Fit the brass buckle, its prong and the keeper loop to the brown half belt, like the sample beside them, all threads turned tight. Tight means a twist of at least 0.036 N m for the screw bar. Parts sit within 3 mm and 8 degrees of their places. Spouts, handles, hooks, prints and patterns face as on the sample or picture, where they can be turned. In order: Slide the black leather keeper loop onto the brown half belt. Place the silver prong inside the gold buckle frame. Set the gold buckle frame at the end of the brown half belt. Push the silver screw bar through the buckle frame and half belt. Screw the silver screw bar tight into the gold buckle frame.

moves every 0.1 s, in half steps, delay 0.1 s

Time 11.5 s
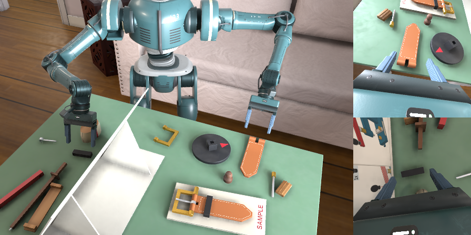C542 R409735468492591460402500520089e371700551 L581734485473565429407500536079e618672591

L510536491
L509536493
L506530496
L503520499
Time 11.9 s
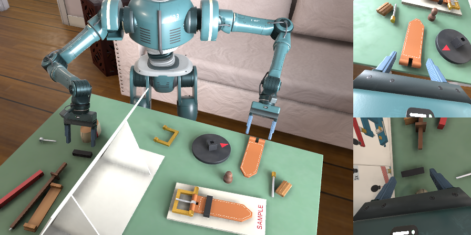C542 R409735468492591460402500520089e371700551 L583741484473566429407500536079e618679590

L500510500
hold
L500500500
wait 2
L498504499
L498508499
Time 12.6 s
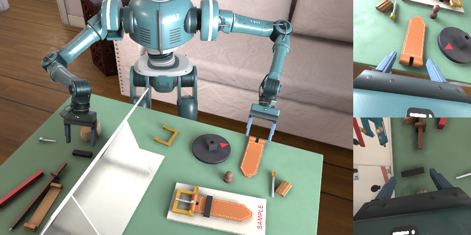C542 R409735468492591460402500520089e371700551 L583743484473566429407500536079e618682590

L499510497
L499510497
L499510497
L499510497
